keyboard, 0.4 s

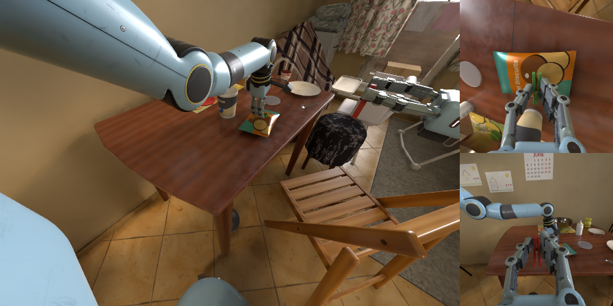R 275 142 313, -76 -1 65, 65 1 76, 14. L 120 349 583, 13 97 20, -49 24 -84, 14. Camera 424, 0 71 71, 100 0 0

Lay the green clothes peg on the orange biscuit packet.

R> x14 L> f19 x14
